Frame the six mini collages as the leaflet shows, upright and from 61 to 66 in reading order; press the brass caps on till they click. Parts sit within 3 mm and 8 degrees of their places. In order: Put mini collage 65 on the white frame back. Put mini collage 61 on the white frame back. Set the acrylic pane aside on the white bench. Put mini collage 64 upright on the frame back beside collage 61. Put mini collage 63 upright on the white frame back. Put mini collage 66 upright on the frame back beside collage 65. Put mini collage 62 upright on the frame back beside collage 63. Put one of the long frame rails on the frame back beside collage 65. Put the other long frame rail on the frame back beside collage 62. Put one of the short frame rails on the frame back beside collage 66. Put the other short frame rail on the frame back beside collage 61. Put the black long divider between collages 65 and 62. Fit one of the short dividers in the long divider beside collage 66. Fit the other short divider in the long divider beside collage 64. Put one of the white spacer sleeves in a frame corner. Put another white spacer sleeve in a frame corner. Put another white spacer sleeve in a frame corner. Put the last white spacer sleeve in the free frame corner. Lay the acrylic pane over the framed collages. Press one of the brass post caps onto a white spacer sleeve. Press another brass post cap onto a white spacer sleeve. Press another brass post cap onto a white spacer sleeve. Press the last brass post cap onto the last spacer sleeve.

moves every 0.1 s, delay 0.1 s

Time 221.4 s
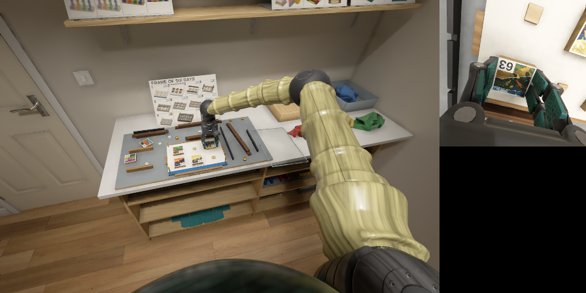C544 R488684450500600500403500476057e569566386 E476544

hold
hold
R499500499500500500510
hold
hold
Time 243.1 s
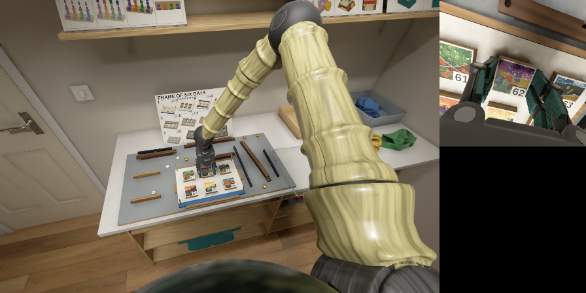C544 R485684402500600500597500524057e545525378 E476544

hold
hold
hold
R501494499
R501484500
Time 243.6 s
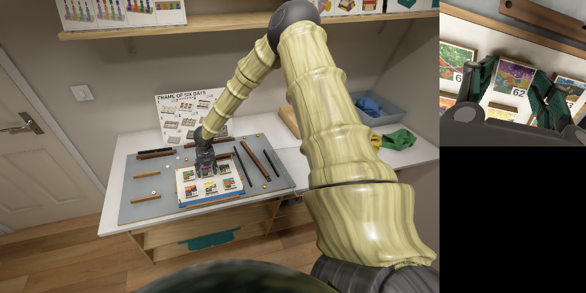C544 R485683402500600501597500524068e544524378 E476544

R509476503500499500470
R524473508
R539476515499498501500
R549485519499496500500e552495494
R554494521500496500500
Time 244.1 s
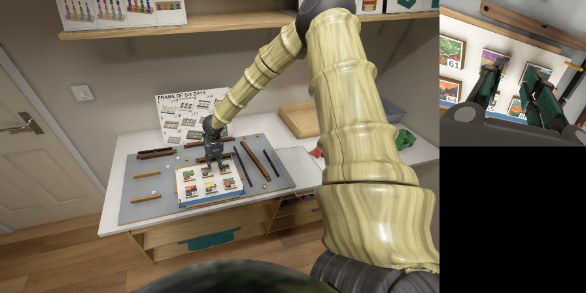C544 R500672408500600500596500527037e564518375 E476544

R553497521500496500500
R553499520500496499500
R555500520500495499500
R554501521500495500500
R553503521500496500500e541511490
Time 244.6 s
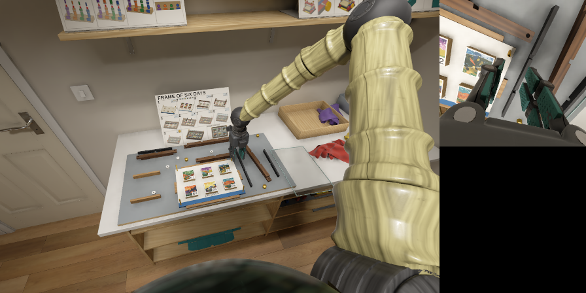C544 R529672419499600500594501535037e591522370 E476544

R548505519500497499500
R540508516500498499500
R528511511
R515512505501499500500
R505509502
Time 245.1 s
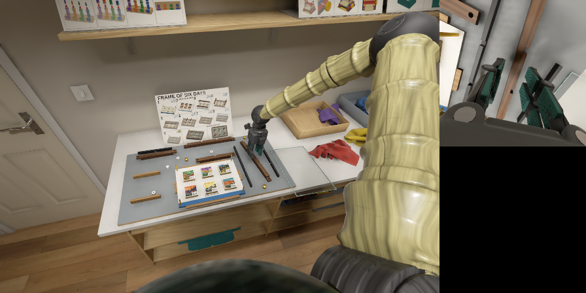C544 R548677426499600500592501539037e603529368 E476544

R500504500500500499500
R499500499500500499500
hold
hold
R499506499500500500494
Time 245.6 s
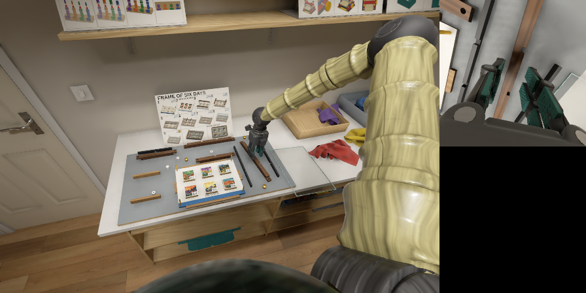C544 R548678426500600500592500539037e603530368 E476544

R498512498
R499513498
R500509499
R500505499
hold
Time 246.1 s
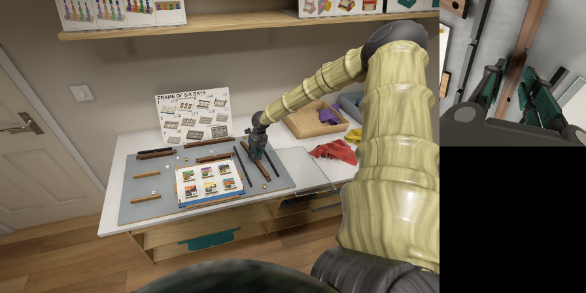C544 R548683426500600500592500539031e601533370 E476544

hold
R499499500500500499468
hold
hold
hold
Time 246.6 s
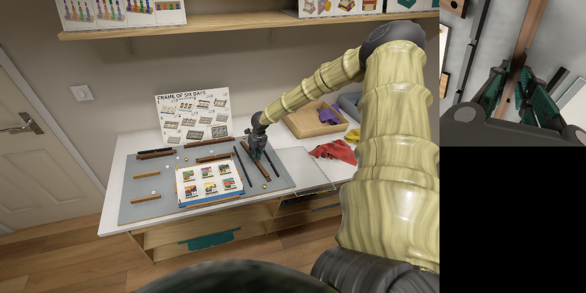C544 R548683426501600500592499539020e601533371 E476544

hold
hold
R500489499
R499476498
R494463494500496500500
R488456487500491500500e508473485
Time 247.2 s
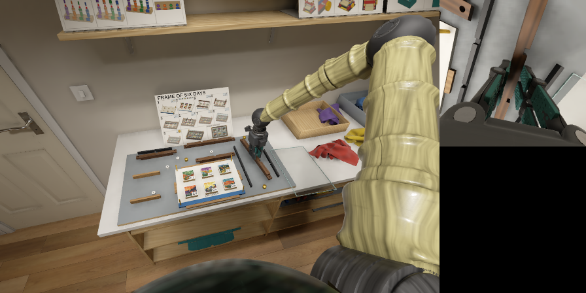C544 R546672424500600500591499543020e604527367 E476544

R479461478500485500500
R473472470500481500500
R469483467499478500500
R468490466499476500500
R468495466499476500500
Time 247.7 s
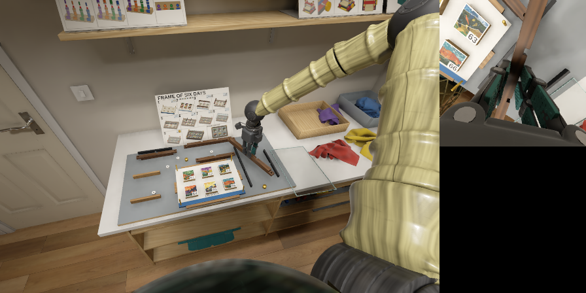C544 R533661410500600501571499570020e603517363 E476544

R469498466499476500500
R469499466500475500500
R470500467500474500500
R469500467499475500500
R469500466499475500500e477495506
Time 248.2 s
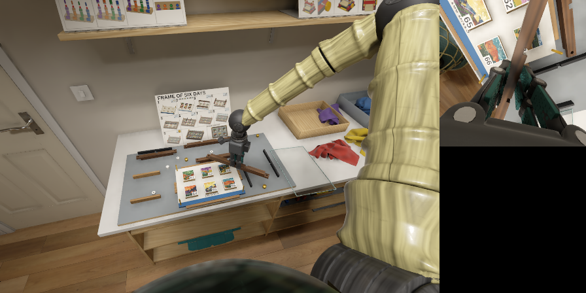C544 R517661392501600501532499595020e593514366 E476544

R469500466500475501500e475494506
R469500465500476501500
R468501465499478500500
R468503466499479500500
R472507470499483500500
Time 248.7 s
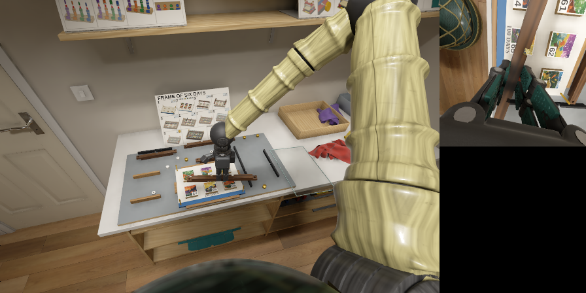C544 R500662374501600500489500599020e577512370 E476544

R477510474500487501500
R486511484500493501500
R494511492
R498507498
hold
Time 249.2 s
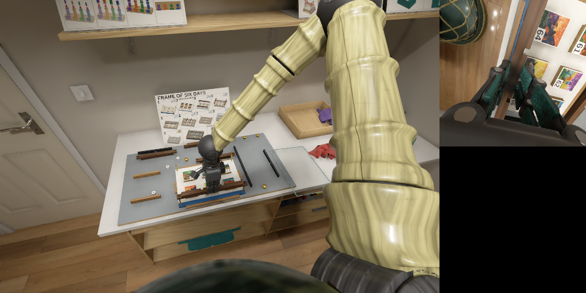C544 R494667366500600500477500597020e567514373 E476544

hold
hold
R499502500500499500500
R499504501
R499506501
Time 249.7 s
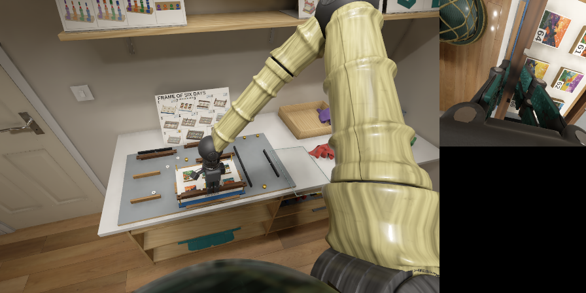C544 R493668367500600500476500597020e567515373 E476544

R499505500
R500505499
R500505499
R500504500
hold
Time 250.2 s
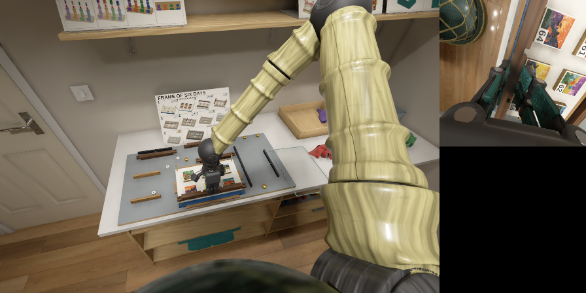C544 R493671367500600500476500597020e566517374 E476544

hold
R499503500
R499507500
R500512500
R500513500
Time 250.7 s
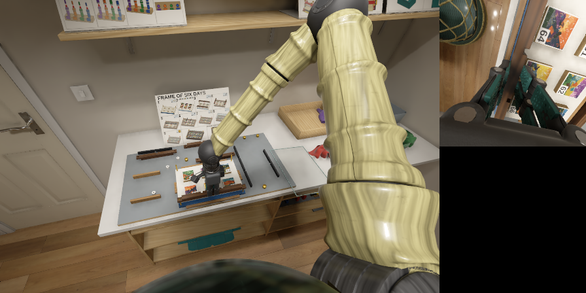C544 R493674367500600500476500597020e564519375 E476544

R500514500
R500512499
R500510499
R500508499
R500505499
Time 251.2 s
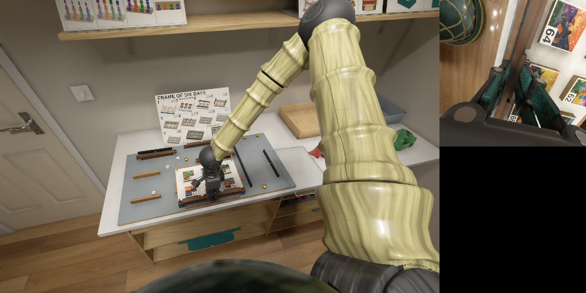C544 R494680366500600500476500597020e562524378 E476544

R500502499
R499501500
hold
hold
hold
R500500499500500500510
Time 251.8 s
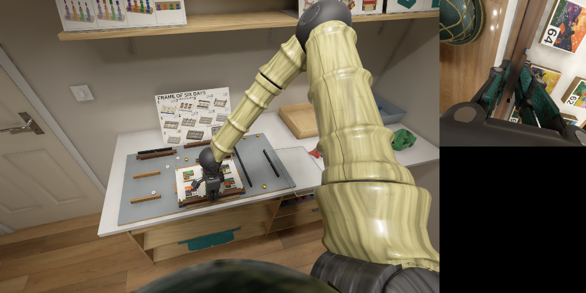C544 R493681366500600500476500597020e561524378 E476544

R500500499500500500509
hold
R500500500
R500495501
R500486502
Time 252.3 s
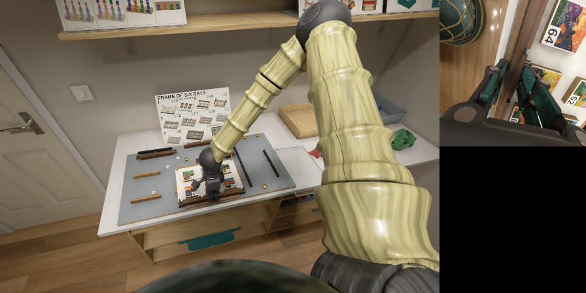C544 R494680366500600500476500597029e561524378 E476544

R499480512500500500509
R497480529
R496484545
R496490554
R496496557
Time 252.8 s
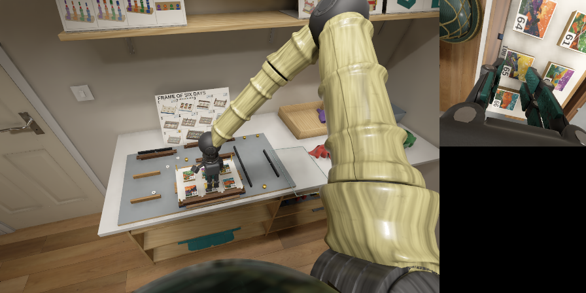C544 R492671387500600500476500597038e568521376 E476544

R495499557
R495499557
R495499557
R495500557
R495500557
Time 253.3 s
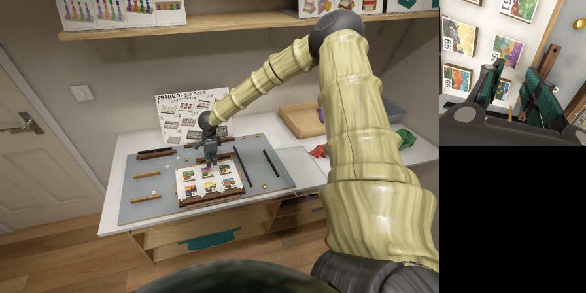C544 R490671415500600499476501597038e570531379 E476544

R495500557
R495500557
R495501557
R495502557
R495506551
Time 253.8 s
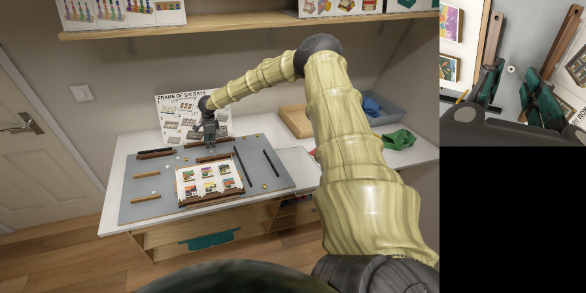C544 R487672445500600499476501597038e564545384 E476544

R495509543e477523506
R497511529502501500500e482517504
R498512514
R499510504
hold
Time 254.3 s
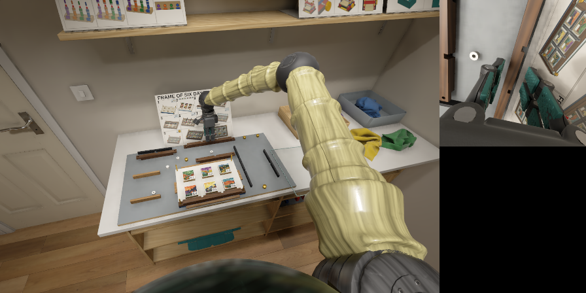C544 R486677459500600499477501597038e556555386 E476544

R499500500
hold
hold
hold
R500506499500500500494
R500512498
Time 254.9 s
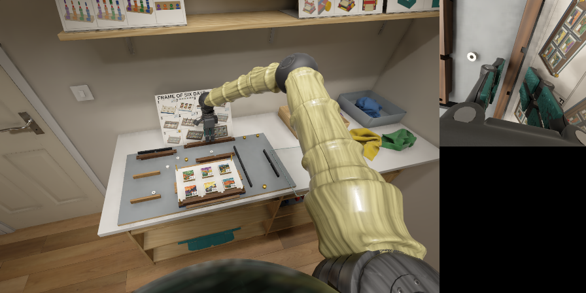C544 R486678459500600500477500597035e556555386 E476544

R500514498
R500511500
R500505500
hold
R500499499500500500468
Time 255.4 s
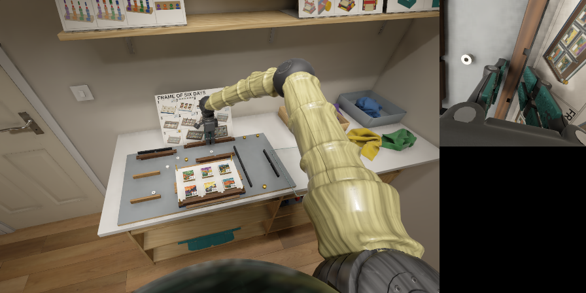C544 R486683459500600500477500597032e555558386 E476544

hold
hold
hold
hold
hold
R499489499
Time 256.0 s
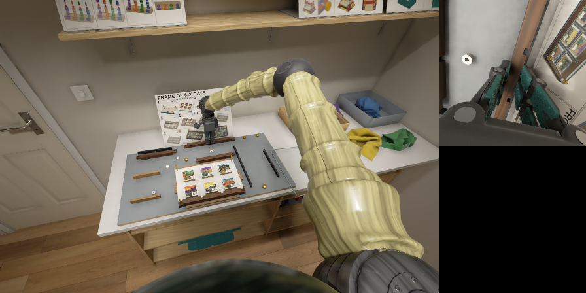C544 R487683459500600500477500597020e556558386 E476544

R499477499500501500500
R499467496500509500500
R499466491500519500500
R499471488500527500500
R499478486500533500500e499470494
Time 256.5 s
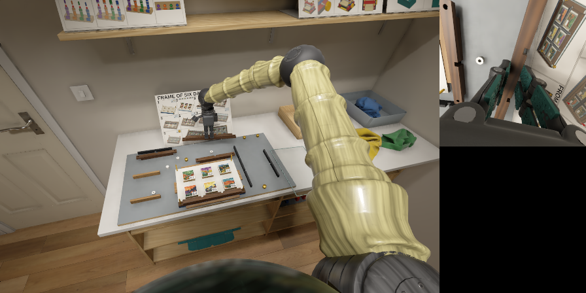C544 R486669456500600501502499600020e559546384 E476544

R498485484500536500500
R498488483499537500500
R498491482499537500500
R498493482500537500500
R498494482500537500500e487477494
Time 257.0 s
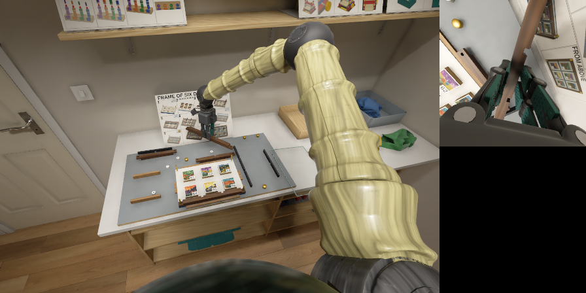C544 R485663446500600501570500571020e556533381 E476544

R498496482499537500500
R497496482499537500500
R498497483500538499500
R498498483500538499500
R498499482500537500500e480479491
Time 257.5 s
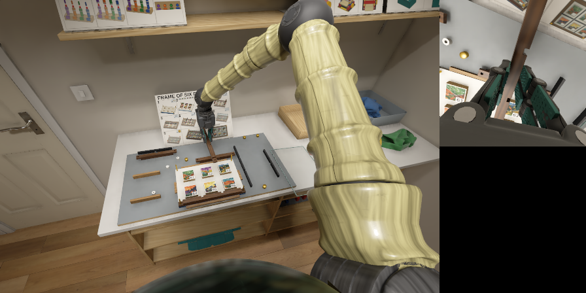C544 R484661436500600500600500509020e549522377 E476544

R498499482500537500500e478479490
R498499482500538500500e477481490
R498500482500537500500e484486492
R498500482500537500500e491489494
R499500482500537500500e496492496
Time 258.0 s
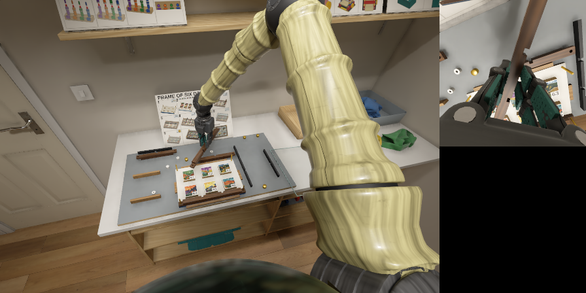C544 R483662427500600501582500443020e540512373 E476544

R498501480499537500500e492490494
R497502478499536500500e491491494
R497502478500535500500e493492495
R498504480500530500500e494494496
R499506483500525500500e489495496
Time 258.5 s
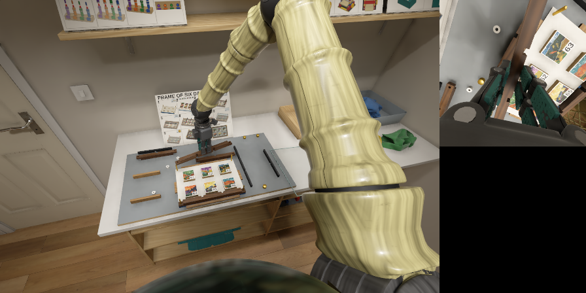C544 R482663417500600500538500407020e536508370 E476544

R499509489500515500500
R498509494500506500500
R499507497
hold
R500499500500500500500
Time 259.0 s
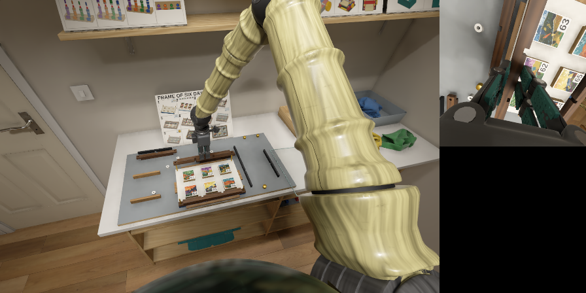C544 R482667414500600500524500403020e532508369 E476544

hold
hold
hold
R500501500
R500503499499500500500
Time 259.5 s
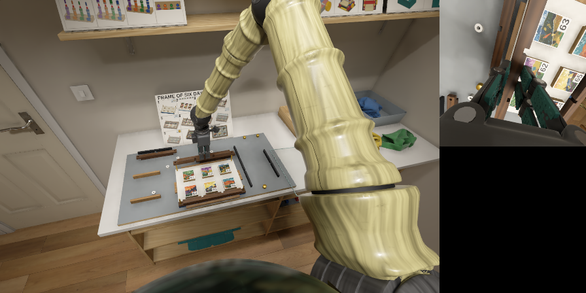C544 R482667414500600500524500403020e532509370 E476544

R500505499
R500506500
R500506500
R500505499
hold
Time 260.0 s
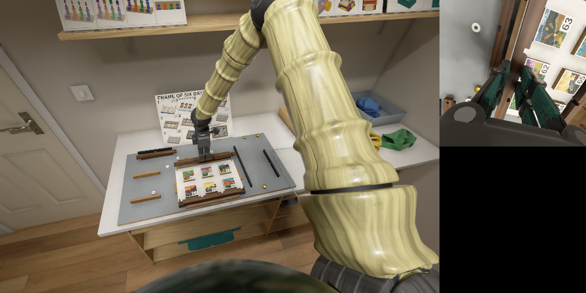C544 R482670414500600499524499403020e531511371 E476544

hold
hold
R499503500
R499508500
R500512500
R500513500
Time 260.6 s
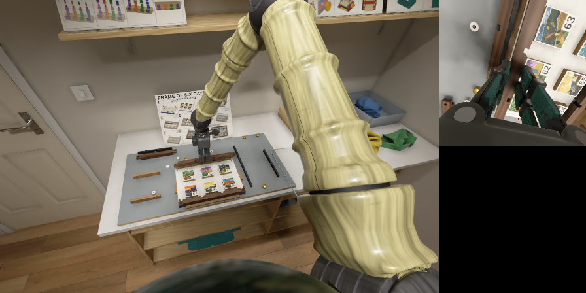C544 R482673414500600499524499403020e530514372 E476544

R500513500
R500512500
R500510500
R500508500
R499505500
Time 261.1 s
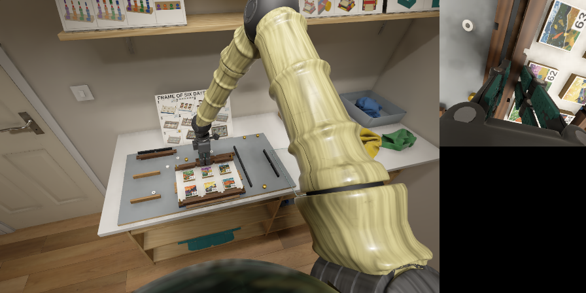C544 R482679414500600499524499403020e528518374 E476544

R499503500
hold
hold
hold
R500500500500500500510
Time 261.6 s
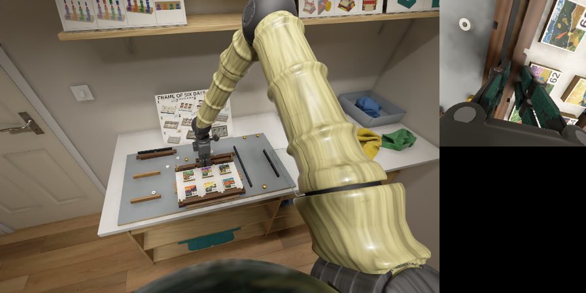C544 R482680414500600499524499403020e528519374 E476544

R500500500500500500509
hold
hold
R500494500
R501485501
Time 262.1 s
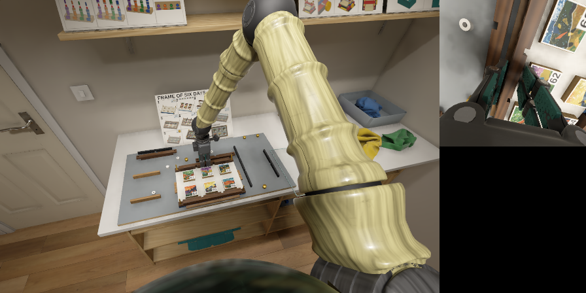C544 R482680414500600499524499403029e528519374 E476544

R509480508500500500504
R521483519
R528491527
R529499529
R521505521
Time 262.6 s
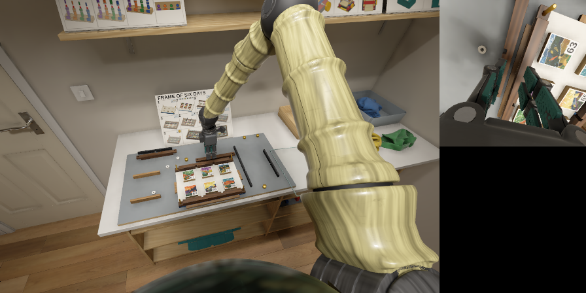C544 R493674426500600499524499403033e541517375 E476544

R511508511501500500500
R503507503
hold
R500500500
hold
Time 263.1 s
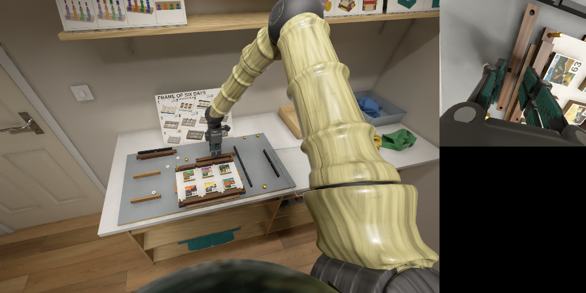C544 R495676428500600500524500403033e544520377 E476544

R500500500
R499504500500500500494
R500512499
R501517499
R501516500e492509503
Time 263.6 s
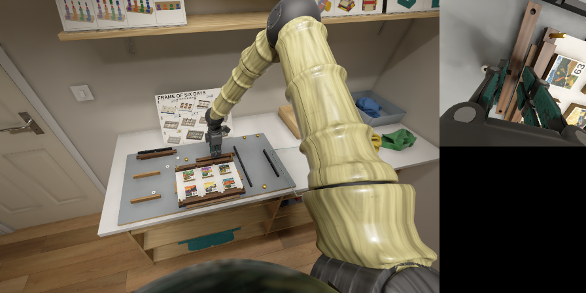C544 R496680428500600499524500403027e543523378 E476544

R500511500e493506502
Re497503501
hold
R500499499500500500473
hold
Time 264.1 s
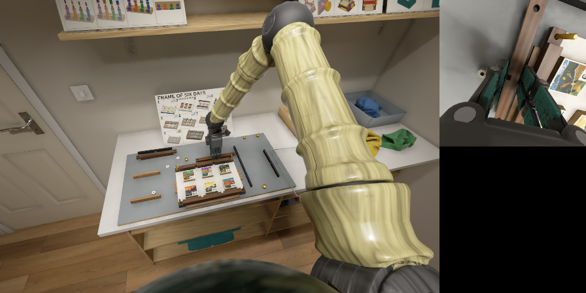C544 R496683428500600500524500403027e541525378 E476544

hold
hold
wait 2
R499489500
R500477499500499500500
R504467495500492500500
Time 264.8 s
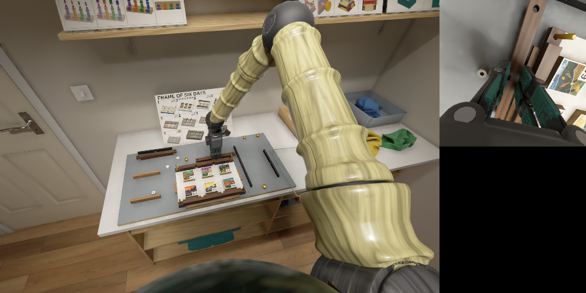C544 R496680427500600500524500403019e542522377 E476544

R509465489500483500500
R514470485500475500500
R517480482500470500500
R518489480499467500500
R518493480499466499500
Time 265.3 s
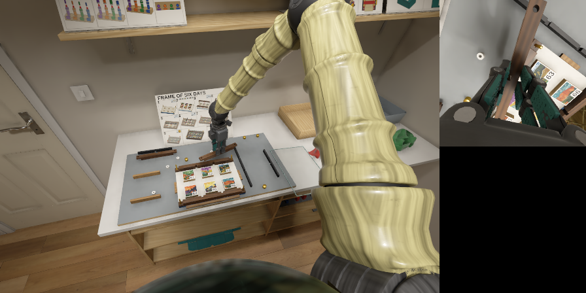C544 R502666421500600500561500420019e558511372 E476544

R519496479500466499500
R518498479500466500500e529498495
R519499479500466500500e529500495
R519500479499466500500e529501495
R520501479499467500500e529502495
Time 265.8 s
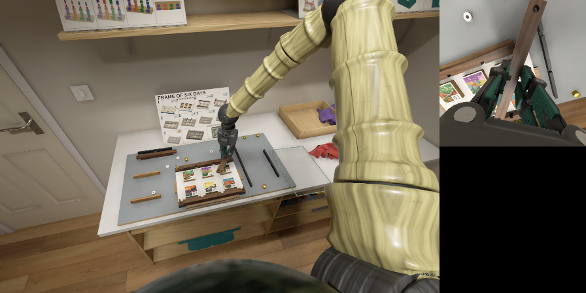C544 R513665409500600500598500479019e574510370 E476544

R520503478500469500500e528503495
R518505479500473500500
R515506482500479500500
R510508489500487499500
R505510494
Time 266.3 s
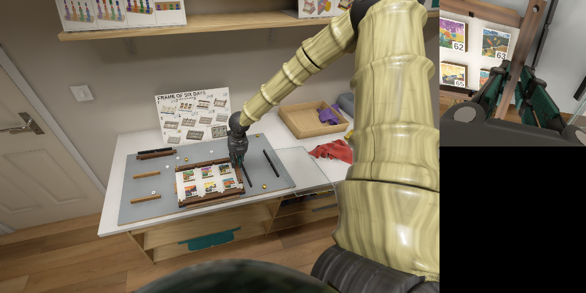C544 R522668399500600500597500522019e584512368 E476544

hold
R500502499500500500500
hold
hold
R499502500
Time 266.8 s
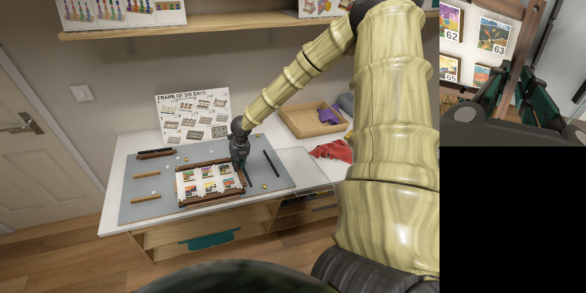C544 R523670399500600500597499523019e584513368 E476544

R499505501499500500500
R499506500
R500505500500500501500
R500505500
R500504500
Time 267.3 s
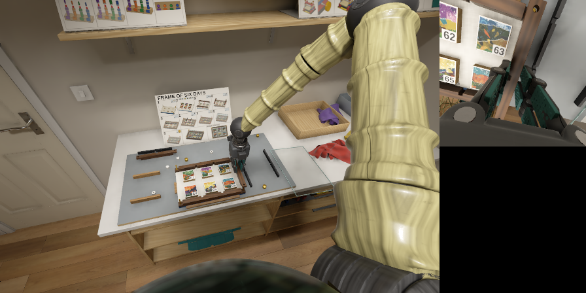C544 R523672399500600499597500523019e584515370 E476544

R500503499
hold
hold
hold
R500503500500500499500
R500506500500500498500
